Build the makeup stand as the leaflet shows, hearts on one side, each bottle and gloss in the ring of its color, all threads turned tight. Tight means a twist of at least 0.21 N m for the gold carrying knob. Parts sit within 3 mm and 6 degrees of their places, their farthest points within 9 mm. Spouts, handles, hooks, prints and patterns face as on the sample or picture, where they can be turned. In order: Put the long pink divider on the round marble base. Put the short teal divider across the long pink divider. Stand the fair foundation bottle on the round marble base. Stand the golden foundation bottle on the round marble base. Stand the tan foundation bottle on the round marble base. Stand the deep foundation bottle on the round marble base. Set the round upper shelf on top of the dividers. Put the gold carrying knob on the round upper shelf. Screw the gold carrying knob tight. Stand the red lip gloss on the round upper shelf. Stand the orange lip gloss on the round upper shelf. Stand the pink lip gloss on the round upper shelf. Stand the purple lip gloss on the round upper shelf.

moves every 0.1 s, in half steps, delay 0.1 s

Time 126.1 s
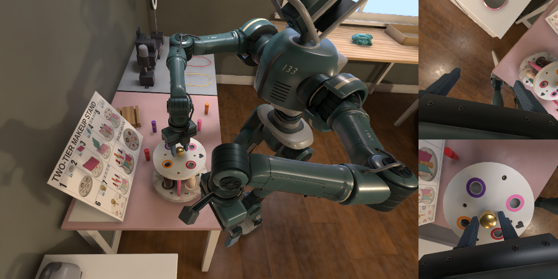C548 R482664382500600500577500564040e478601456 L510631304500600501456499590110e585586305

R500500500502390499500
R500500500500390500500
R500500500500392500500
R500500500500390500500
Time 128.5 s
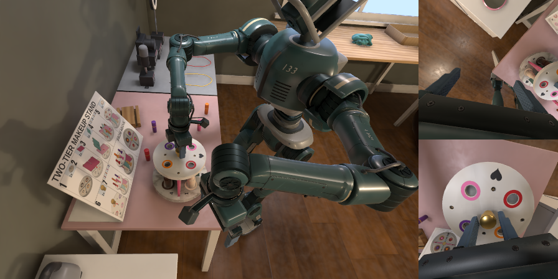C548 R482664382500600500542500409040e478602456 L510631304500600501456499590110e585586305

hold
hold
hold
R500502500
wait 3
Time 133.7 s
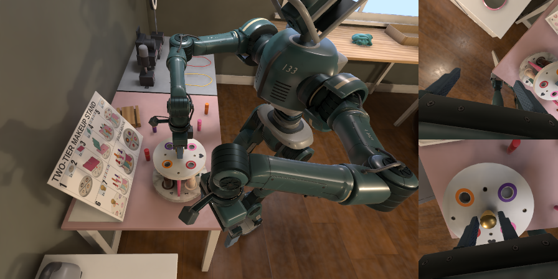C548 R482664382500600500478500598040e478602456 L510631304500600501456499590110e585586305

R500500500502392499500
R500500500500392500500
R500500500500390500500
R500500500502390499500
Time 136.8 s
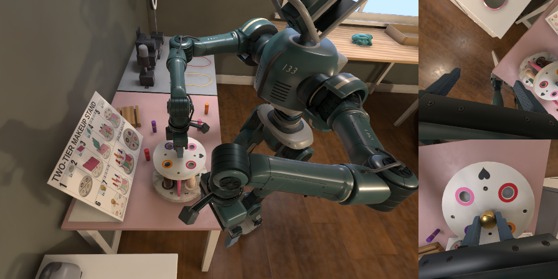C548 R482664382500600500505500400030e479603456 L510631304500600501456499590110e585586305

R500500500498610501500
R500500500498610501500
R500500500498608501500
R500500500498608501500
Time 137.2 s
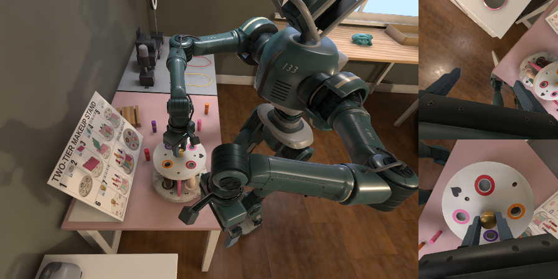C548 R482664382500600501432501427030e479602456 L510631304500600501456499590110e585585305

R500498500498608501500
R500498500498608504500
R500498500498608504500
R500498500500610503500
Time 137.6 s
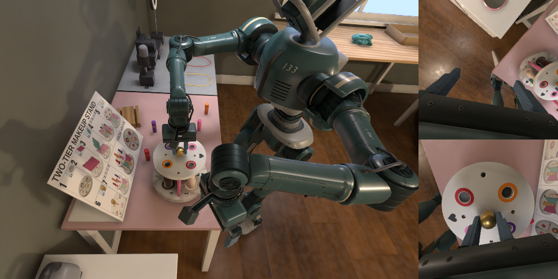C548 R482664382501600500400501497030e479602456 L510631304500600501456499590110e585586305

R500498500500610503500e500492500
R500498500500610503500
R500498500500608503500
R500498500501608502500
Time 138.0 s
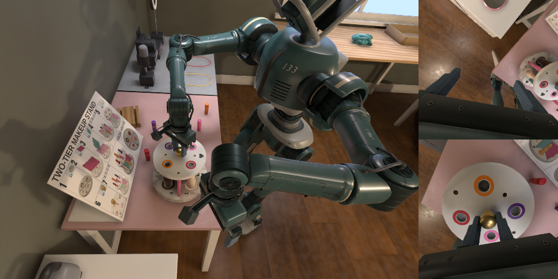C548 R482664382501600500429501570030e478602456 L510631304500600501456499590110e585586305

R500498500501610502500
R500498500501610502500
R500498500501608502500
R500498500501608502500
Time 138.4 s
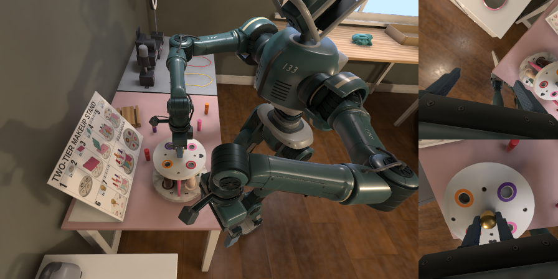C548 R482664382500600500501500600030e478602456 L510631304500600501456499590110e585586305

R500498500500608500500e500492500
R500498500500608500500
R500498500498606501500
R500498500498586501500
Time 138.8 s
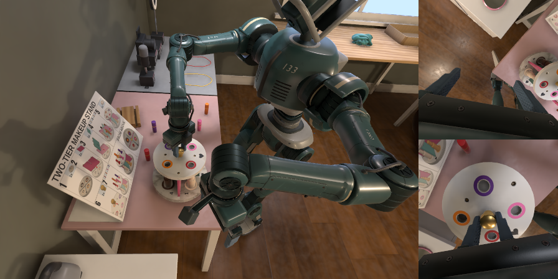C548 R482664382500600500572500570030e478601456 L510631304500600501456499590110e585586305

R500498500500560500500
R500498500500532500500
hold
hold
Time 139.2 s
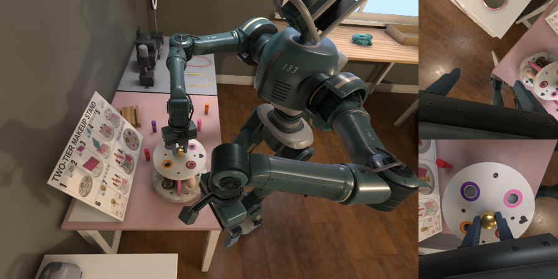C548 R482664382501600500592499538030e479601456 L510631304500600501456499590110e585586305

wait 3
R500496500
hold
hold
R500496500500480500510
R500496500500456500500
R500498500500428500500
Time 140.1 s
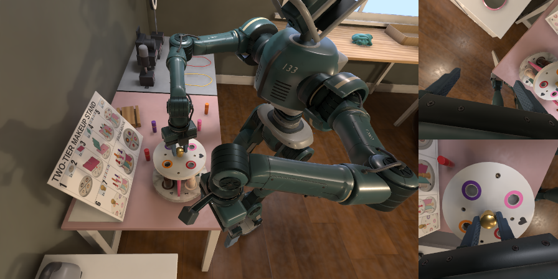C548 R482664382500600500588500548037e478601456 L510631304500600501456499590110e585586305

R500502500500406500500
R500502500500394500500
R500500500502392499500
R501500502502390499500
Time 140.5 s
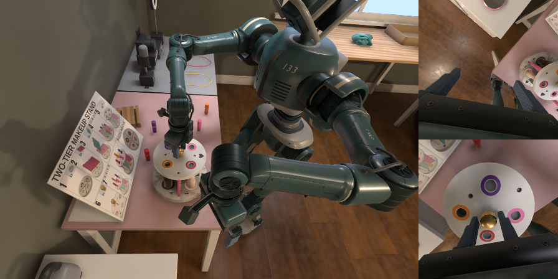C548 R482664382500600500538500592040e478601456 L510631304500600501456499590110e585586305

R500500500500390500500
R500500500500392500500
R500500500502390499500
R500500500502392499500
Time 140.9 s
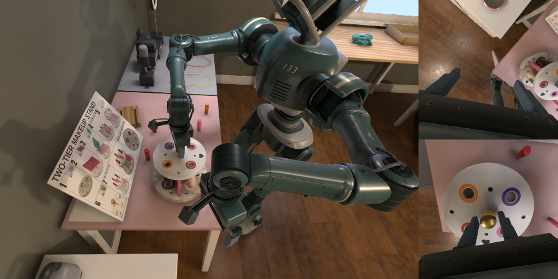C548 R482664382500600500460500592040e478602456 L510631304500600501456499590110e585586305

R500500500500390500500
R500500500500390500500
R500500500502392499500
R500500500502392499500
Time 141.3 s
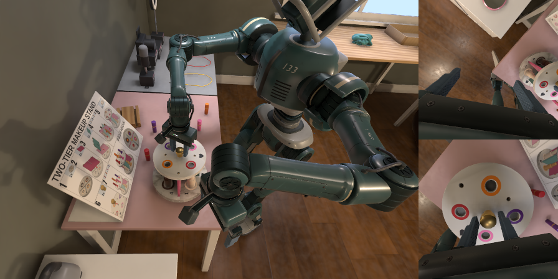C548 R482664382500600500406500535040e478602456 L510631304500600501456499590110e585586305

R500500500500392500500
R500500500500392500500
R500500500502390499500
R500500500502390499500
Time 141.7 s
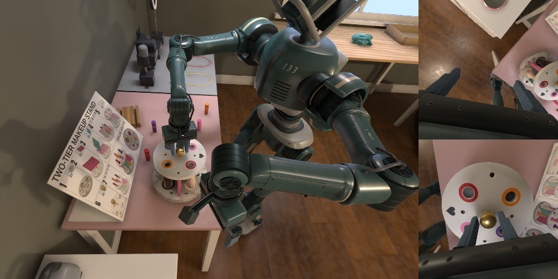C548 R482664382500600500410500457040e478602456 L510631304500600501456499590110e585586305

R500500500502392499500
R500500500502392499500
R500500500502390499500
R500500500500390500500
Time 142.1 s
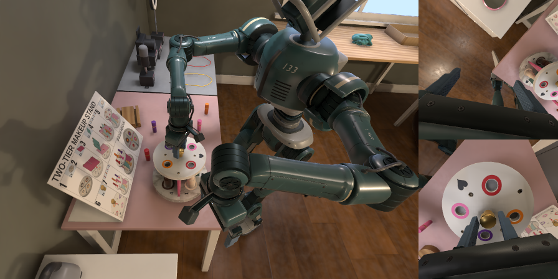C548 R482664382500600500458500409040e479602456 L510631304500600501456499590110e585586305

R500500500500396500500
R500500500502414499500
R500500500502440499500
R500500500500468500500
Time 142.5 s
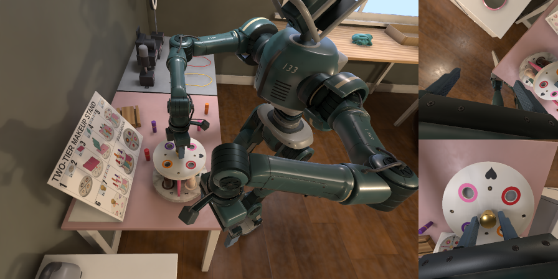C548 R482664382500600500535500406040e479602456 L510631304500600501456499590110e585586305

hold
hold
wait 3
R500502500
hold
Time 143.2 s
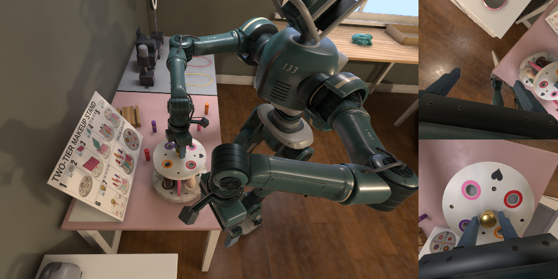C548 R482664382500600500543500410040e478602456 L510631304500600501456499590110e585586305

hold
hold
R500500500500520500460
R500500500500544500500
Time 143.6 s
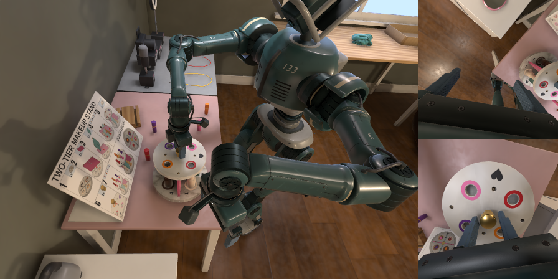C548 R482664382500600500543500410040e478602456 L510631304500600501456499590110e585586305

R500500500500572500500
R500500500498596501500
R500500500498608501500
R500500500498610501500
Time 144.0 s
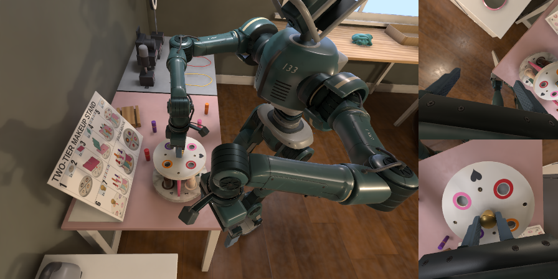C548 R482664382500600500485500401030e479602456 L510631304500600501456499590110e585586305

R500500500498608501500e500494503
R500500500498610501500
R500500500498608501500
R499500498497608502500
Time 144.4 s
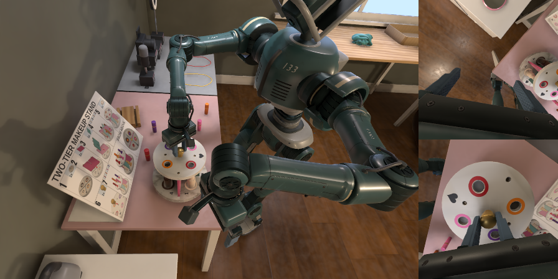C548 R482664382501600501418501442030e479602455 L510631304500600501456499590110e585585305

R499500498497608502500
R499500498498610504500
R499500498498610504500
R499500498500610503500
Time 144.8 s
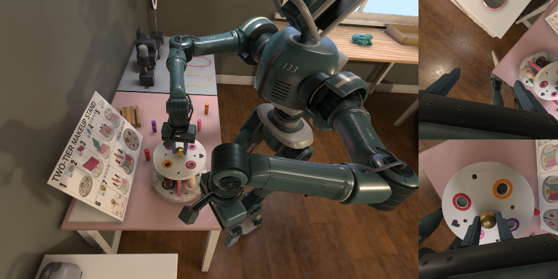C548 R482664382501600500400501507030e479602456 L510631304500600501456499590110e585585305

R499500498501608504500e500488497
R499500498501610504500
R498500501500608503500
R498500501501608502500
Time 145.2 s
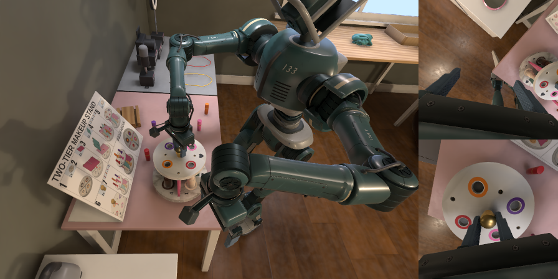C548 R482664382501600499444501583030e478602456 L510631304500600501456499590110e585586305

R500500500501610502500
R500500500500496500500 L500500500
hold
hold
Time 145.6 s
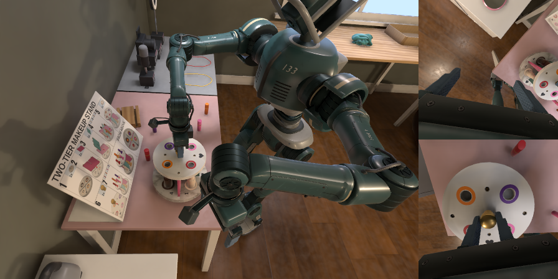C548 R482664382500600500471500596030e478601456 L510631304500600501456499590110e585586305

hold
hold
R500500500500524500500
R500500500500546500500
R500500500500538500500
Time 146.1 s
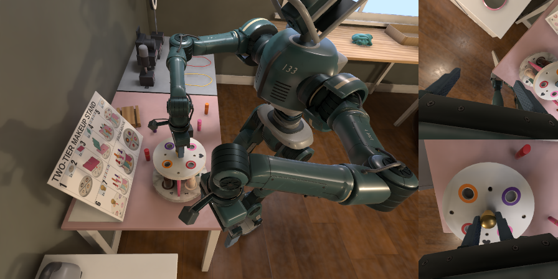C548 R482664382500600500474500597030e478602456 L510631304500600501456499590110e585586305

hold
hold
hold
R500500500500504500512
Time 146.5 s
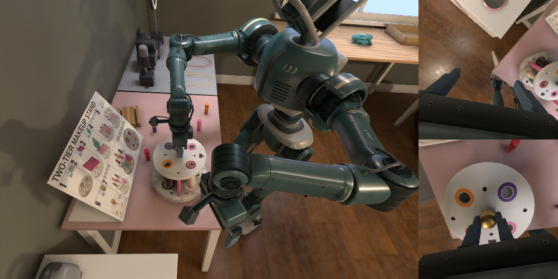C548 R482664382500600500489500599030e478602456 L510631304500600501456499590110e585586305

hold
hold
hold
hold
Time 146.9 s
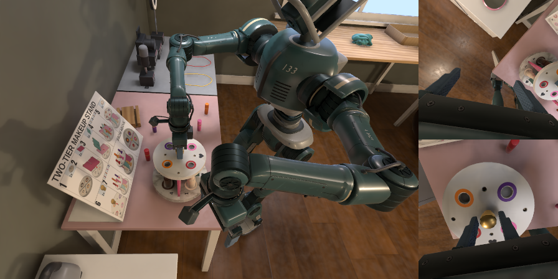C548 R482664382500600500491500600042e478602456 L510631304500600501456499590110e585586305

hold
R500482500e500484503 Le502490499
R498466501
R489460505500502500500
R478466514500504500497
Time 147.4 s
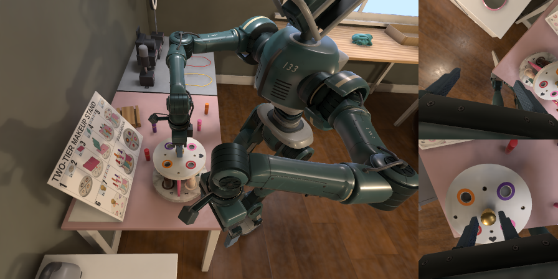C548 R481660382500600499491501600042e478599456 L510631304500600501456499590110e585585305

R451478528500508500500
R430494543500512500500
R416508551500516500500
R411518552500520500500
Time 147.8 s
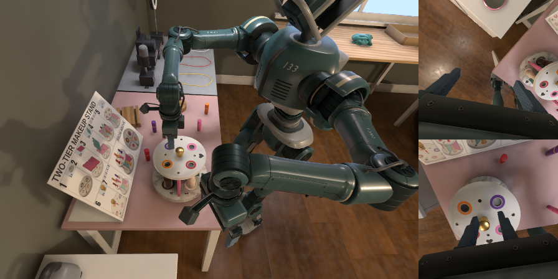C548 R474656386500600499495501600039e477597462 L510631304500600501456499590110e585585305

R413530550500522500500
R417540550500522500500
R430558543501522502500
R443572534501520502500
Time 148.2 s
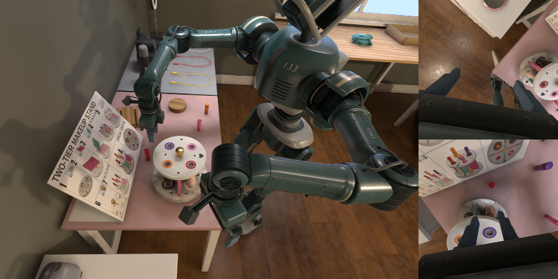C548 R454662398501600499512501599039e475600470 L510631304500600501456499590110e585585305

R462580522500516500500
R478580514500512500500
R492564506
R498540501501504502500
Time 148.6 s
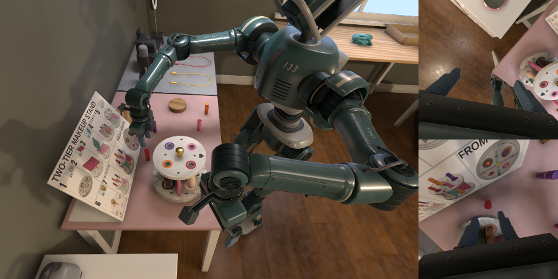C548 R445678403501600500525500597039e475608470 L510631304500600501456499590110e585585305

R500520500
hold
hold
hold
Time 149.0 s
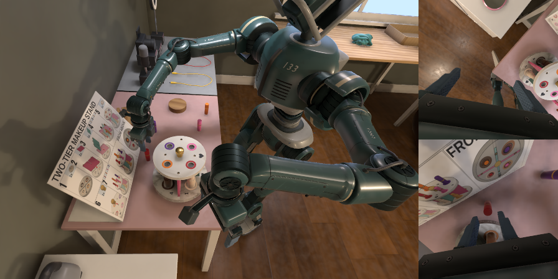C548 R444684404500600500526500596039e476611469 L510631304500600501456499590110e585585305

R499514498
R497532500498498501500
R497544500
R498544501
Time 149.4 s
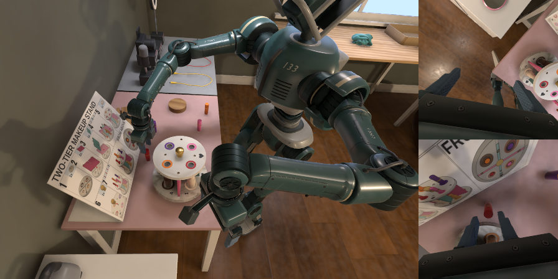C548 R444688404500600500526500597039e476613468 L510631304500600501456499590110e585585305

R500538500
R500530500
R500516500
hold
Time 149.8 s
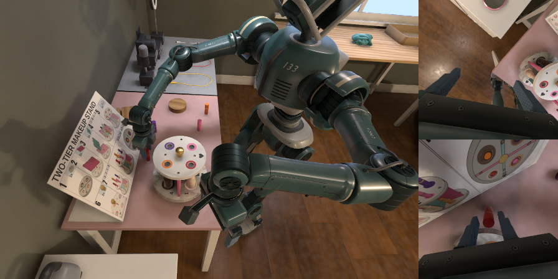C548 R444696404500600500526500597039e478617466 L510631304500600501456499590110e585585305

R500500500
R500500500500500500475
hold
hold
hold
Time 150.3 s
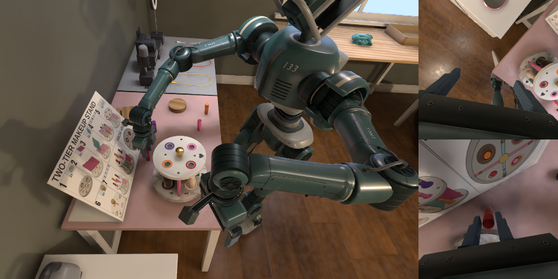C548 R444696404500600499526501597025e478618466 L510631304500600501456499590110e585585305

hold
hold
R500500500500500500493
R500500500500500500504
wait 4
R500480500
R500458500500498500500
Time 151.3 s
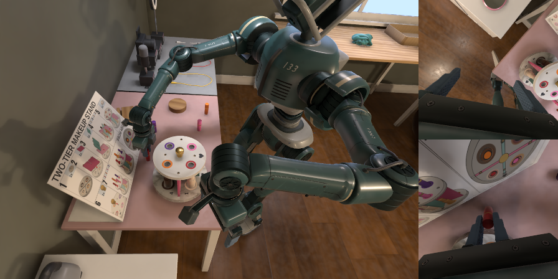C548 R444696404500600500526500597020e478618466 L510631304500600501456499590110e585585305

R497430500500494500500
R500412500500492497500
R498396501502490499500
R502394499500486500500
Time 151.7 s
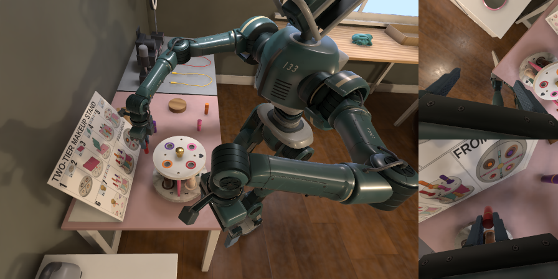C548 R444680404500600499521500598020e476611469 L510631304500600501456499590110e585585305

R508396494500484500500
R518400487500484500500
R534408475502482499500e503450493
R551418465502480499500e504450482
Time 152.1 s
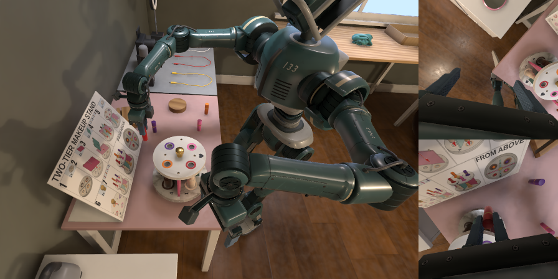C548 R446660402500600499511501599020e475600472 L510631304500600501456499590110e585585305

R568438454500480500500e506464478
R579454448500480500500
R585468444500480500500
R584478442499482498500
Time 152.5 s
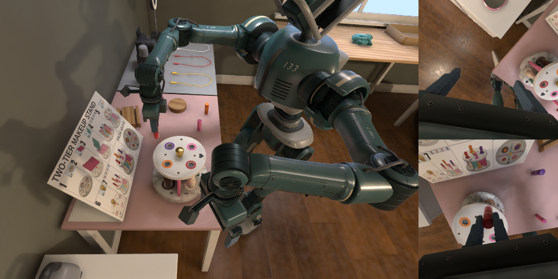C548 R461645392500600500494500600020e476592467 L510631304500600501456499590110e585585305

R586484441499482498500
R588486441500482500500
R587496442500486500500
R581510444500488500500
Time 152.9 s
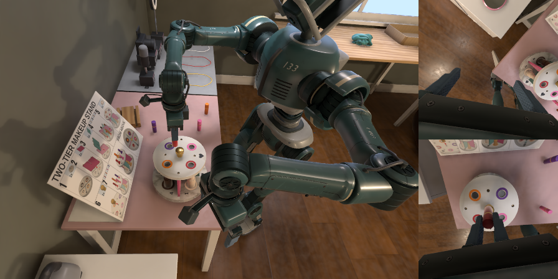C548 R478642381500600500482500598020e479589456 L510631304500600501456499590110e585585305

R564534456499490498500
R543552471499492498500
R522550486
R506538495500498500500
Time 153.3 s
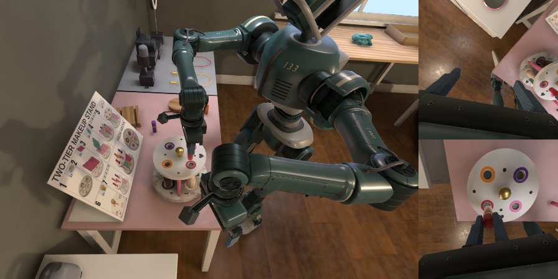C548 R492649371501600500474500597020e483592446 L510631304500600501456499590110e585585305

R500520500
R500508500
hold
hold
R500510500
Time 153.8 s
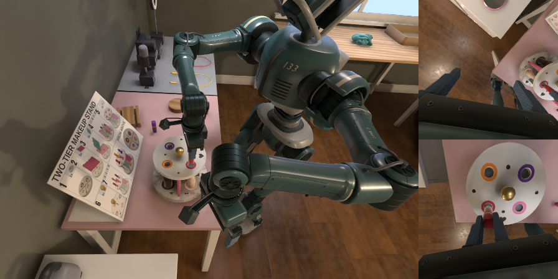C548 R493653371500600500474500597020e483595445 L510631304500600501456499590110e585585305

R499522498
R499526498
R500524500
R501522502
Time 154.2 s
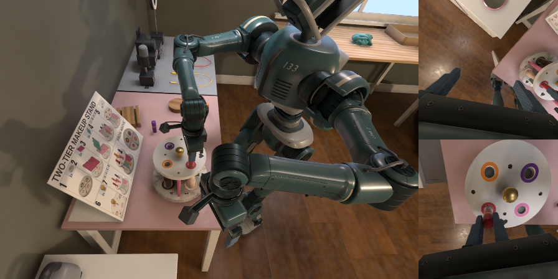C548 R493657371500600500474500597020e483597445 L510631304500600501456499590110e585585305

R500518500
hold
R500504500
hold
hold
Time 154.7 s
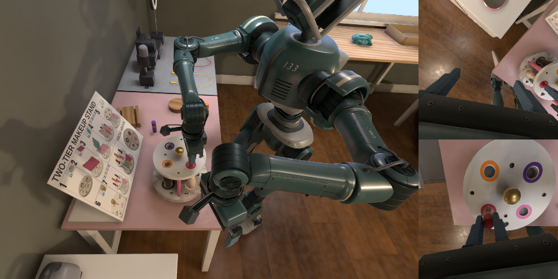C548 R493660371500600500474500597020e483598445 L510631304500600501456499590110e585585305

R500500500
hold
hold
hold
R500500500500500500510
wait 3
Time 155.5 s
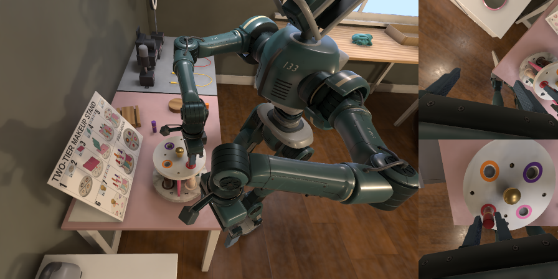C548 R493660371500600500474500597030e483598445 L510631304500600501456499590110e585585305

R500494500
R500478500
R498458504
R497438512500502500500
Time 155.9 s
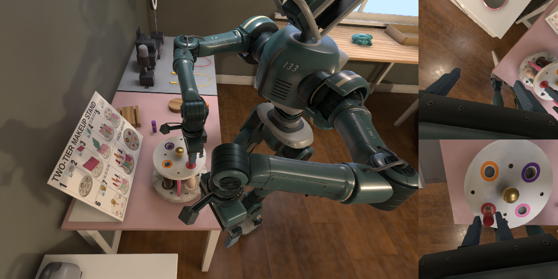C548 R493658371500600500474500597030e483598445 L510631304500600501456499590110e585585305

R496436532500504497510
R493456562500506497500
R486482587502508496500
R485506602501510494500
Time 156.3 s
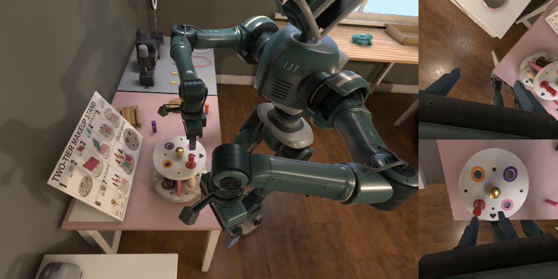C548 R491646381501600500477501597040e480592452 L510631304500600501456499590110e585585305

R486522604501510494500
R486530604503512493500
R488530603501514492500
R489530604501514492500
